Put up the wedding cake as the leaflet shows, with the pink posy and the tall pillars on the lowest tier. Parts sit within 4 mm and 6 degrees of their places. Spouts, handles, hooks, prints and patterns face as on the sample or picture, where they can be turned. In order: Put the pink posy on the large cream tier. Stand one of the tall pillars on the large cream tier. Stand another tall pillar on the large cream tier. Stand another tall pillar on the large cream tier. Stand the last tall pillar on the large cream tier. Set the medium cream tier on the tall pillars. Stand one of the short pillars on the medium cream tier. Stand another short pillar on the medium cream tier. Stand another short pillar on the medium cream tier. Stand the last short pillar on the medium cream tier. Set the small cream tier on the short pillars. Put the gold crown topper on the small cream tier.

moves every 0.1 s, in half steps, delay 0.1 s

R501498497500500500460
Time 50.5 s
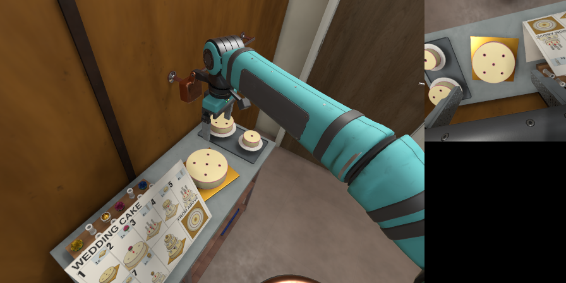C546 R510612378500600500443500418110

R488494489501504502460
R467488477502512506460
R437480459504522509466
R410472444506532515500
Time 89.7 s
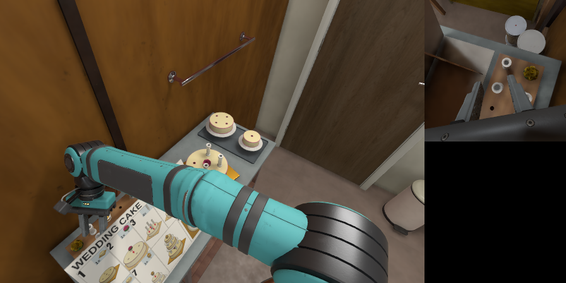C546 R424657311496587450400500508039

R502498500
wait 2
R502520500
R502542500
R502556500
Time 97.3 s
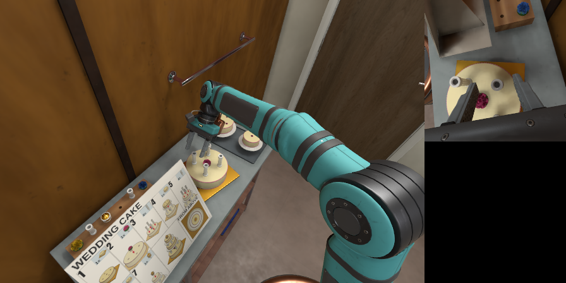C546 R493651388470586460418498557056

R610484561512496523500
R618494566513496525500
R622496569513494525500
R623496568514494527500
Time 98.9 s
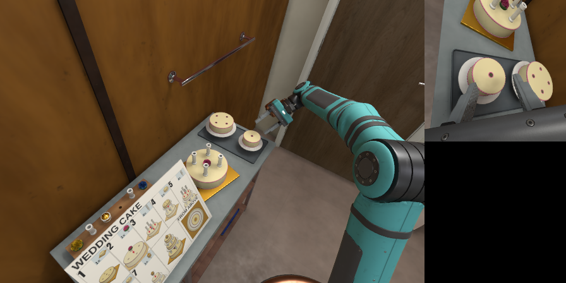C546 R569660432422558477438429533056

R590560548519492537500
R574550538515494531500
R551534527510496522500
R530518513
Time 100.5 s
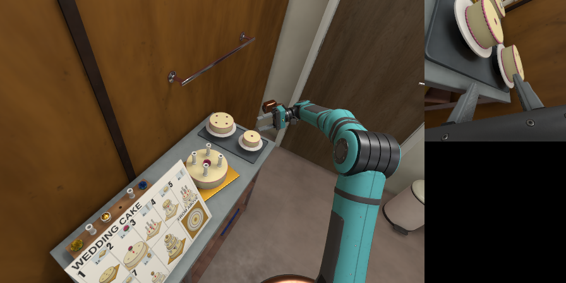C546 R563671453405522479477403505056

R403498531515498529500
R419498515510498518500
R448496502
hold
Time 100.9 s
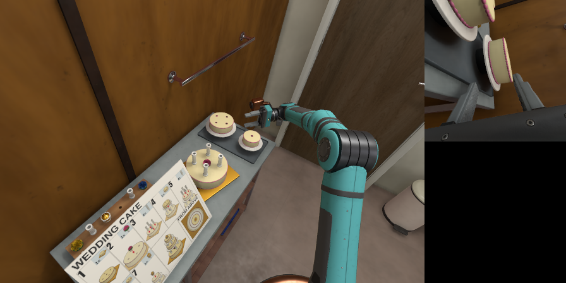C546 R549671457403511478489401498056

hold
hold
hold
R483496494500502500500
R467496490
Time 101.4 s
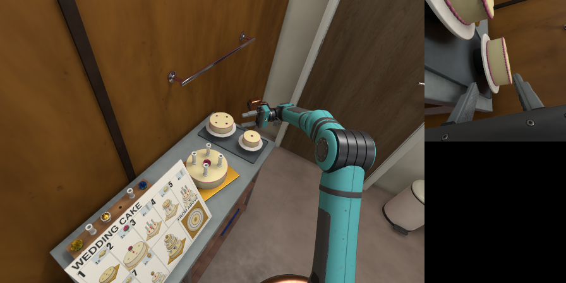C546 R546671457403510479490401498056

R450496486
R444496486
R446498486
R452498487
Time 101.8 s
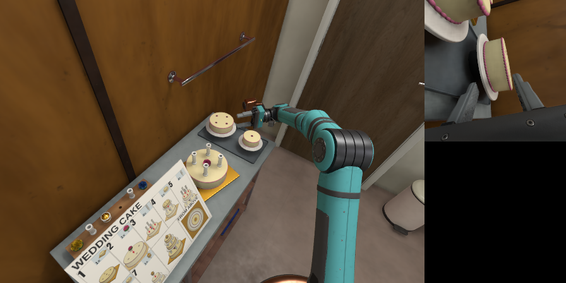C546 R538671455403511479490401498056

R457496488
R465496490
hold
hold
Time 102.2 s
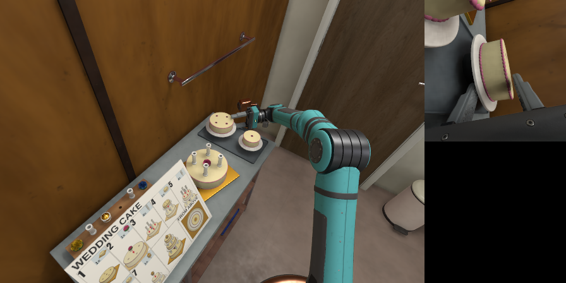C546 R533671454403511479490401498056

hold
R499496496500500500484
hold
hold
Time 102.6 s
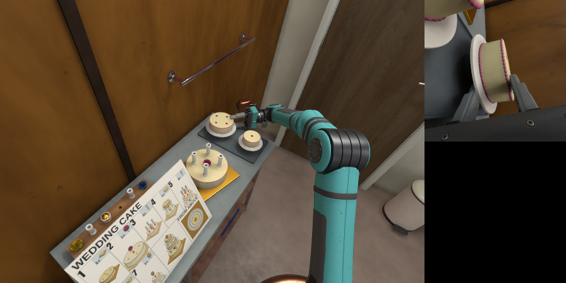C546 R532671454403510479490401498046

hold
R500498498500500500492
hold
hold
R500480498500500498505
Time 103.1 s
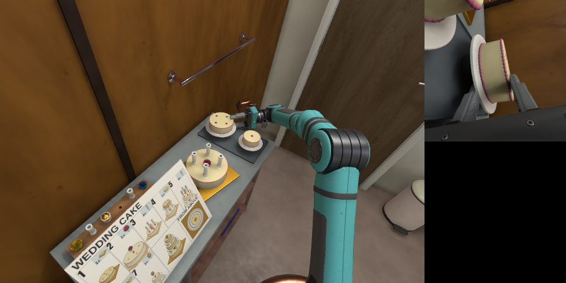C546 R532671454403510479491400498046

R500460498
R500440498
R500428496502500500505
R497410490502502502505
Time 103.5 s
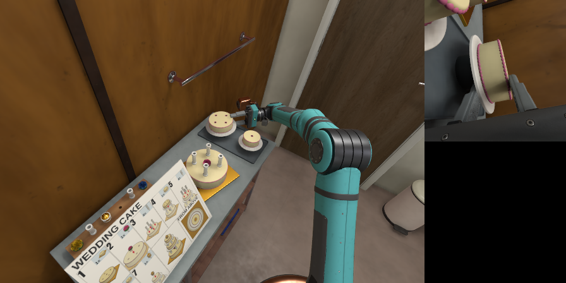C546 R532664454403511479489401498044

R495396481500506502500
R488388457500512502500
R482390432501520504500
R475412404501528504500
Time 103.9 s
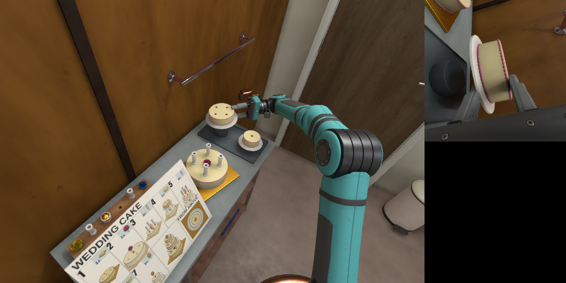C546 R531649449402510484490401498044

R469438386501534506500
R466464374501538504500
R466480369501538504500
R467488367501538504500
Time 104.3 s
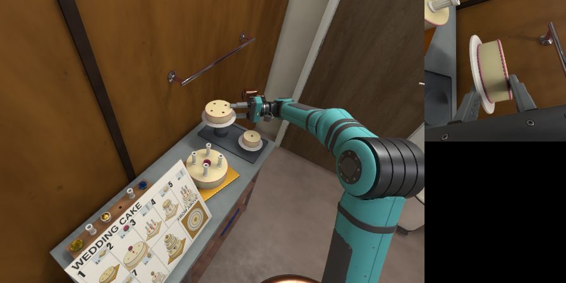C546 R526641433400507502493400499044

R469490366501538504500
R468490365501540504500
R469488365500540504500
R469488365501540506500
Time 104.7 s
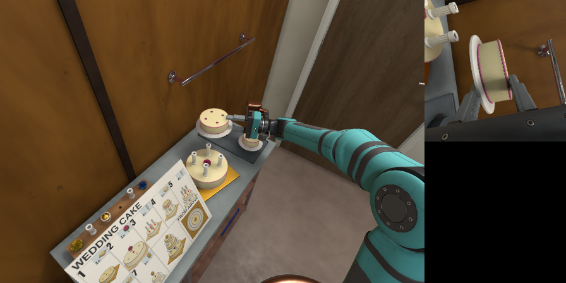C546 R521640412403505524495400500044

R473490365500538504500
R469492368501538504500
R476496374502536504500
R479512401501528504500
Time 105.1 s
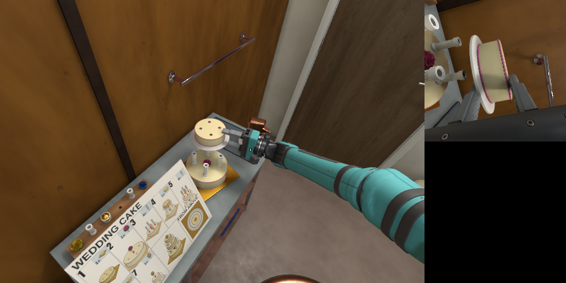C546 R516638391410502544498400501044

R487530431500518503500
R494530464498510501500
hold
hold
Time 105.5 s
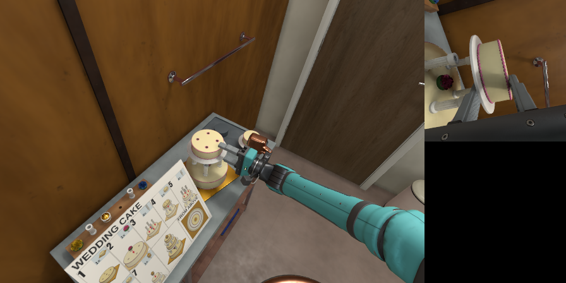C546 R513643381416502554499400501044

hold
hold
R501504497503500501500
R503510497
R505516498
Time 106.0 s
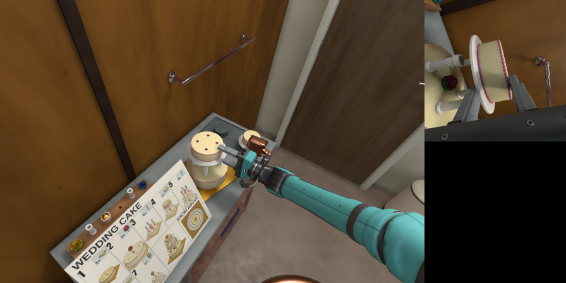C546 R513644380416502554499400501044

R505518497
R503518498
R502516499
R501514497
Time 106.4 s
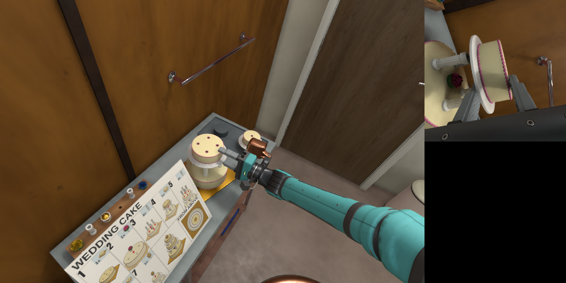C546 R514647380416501554499400501044

R501512497
R501508497
R501504497
hold
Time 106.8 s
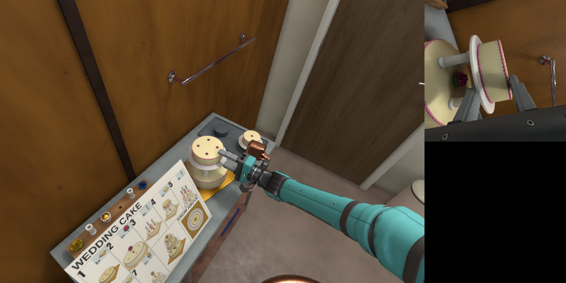C546 R514649380416501554499400501044

hold
hold
hold
R501498497500500500511
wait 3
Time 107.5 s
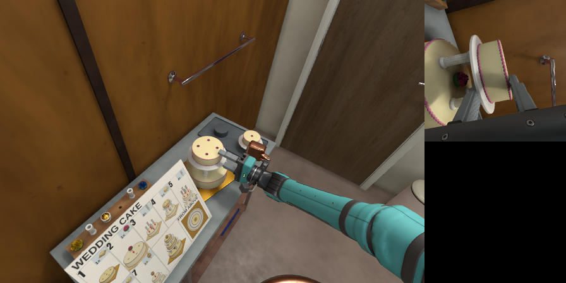C546 R514649380416500554500400500044

hold
hold
R504498495
R521498485
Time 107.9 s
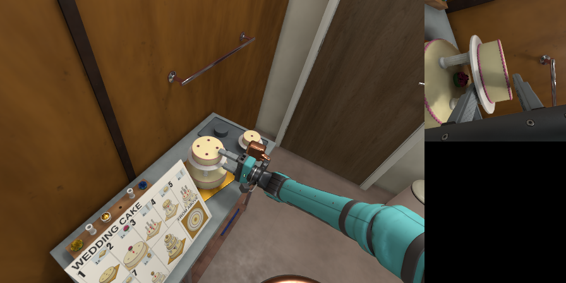C546 R514649380416501554499400501055

R543498470
R573496450
R586490438499500498495
R550470447493500488500
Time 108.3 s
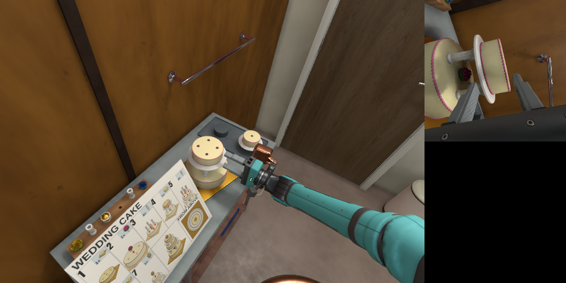C546 R523649374416501554499400501050

R496446465485500478495
R443426485478500468500
R415414499474500467495
R405408500475500463500
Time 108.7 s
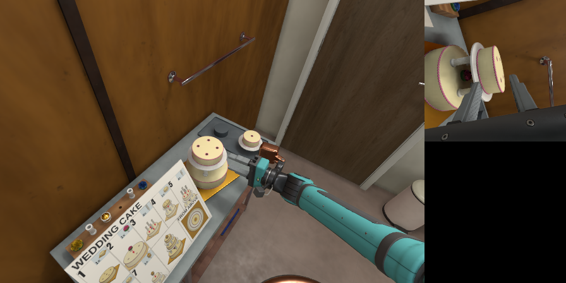C546 R517639370417521552483402513040

R403406503476500463500
R404408503475502464500
R406412505477502465500
R408420503477502465500
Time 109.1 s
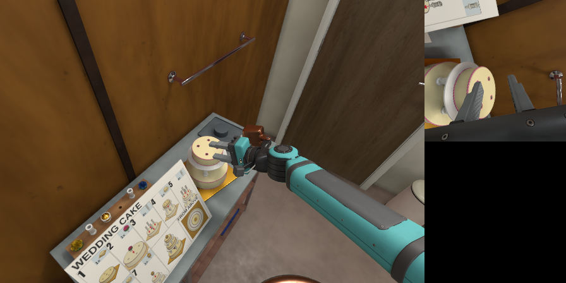C546 R501625371424544548464410526040

R408430500477502465500
R405446495475500462500
R401462490472500461500
R400482488474502460500
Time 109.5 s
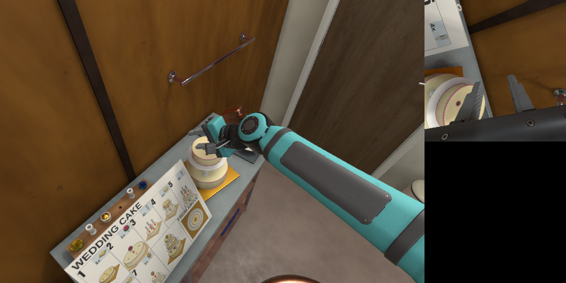C546 R488617370433562541449422536040

R400502483473502458500
R401526477473502458500
R400546473473502458500
R402568469474502460500
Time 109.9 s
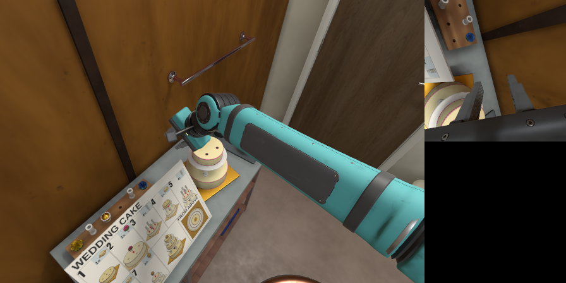C546 R471620368451581531434442547040

R406584464475500461500
R409594462475500461500
R412600462476500463500
R413604461478500462500
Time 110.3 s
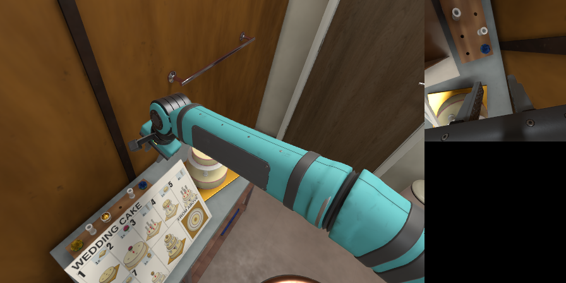C546 R454636362472594517423467555040

R413604461478500462500
R415602460476498463500
R416600461478500464500
R431592468481500469500
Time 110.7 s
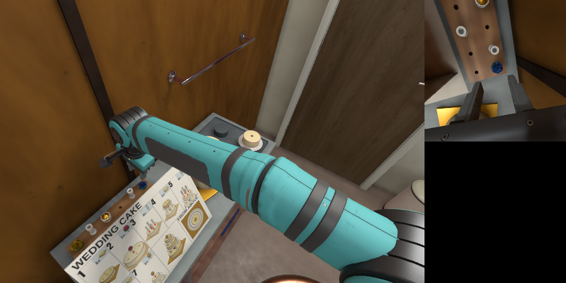C546 R441653356492600505418491557040

R450578477485500479500
R473556485491500487500
hold
hold
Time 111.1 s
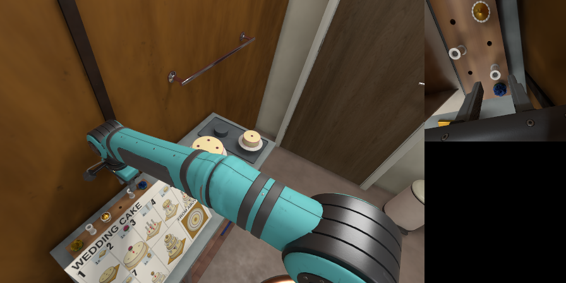C546 R436662353500600500418500557040

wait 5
R501498502
hold
hold
R502498499
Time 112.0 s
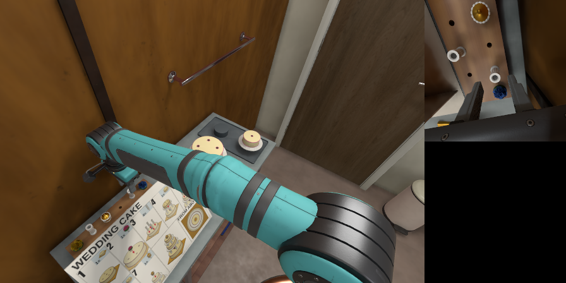C546 R436662353500600500418500557040

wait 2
R502520499
R503542498
R502556499
R502552499
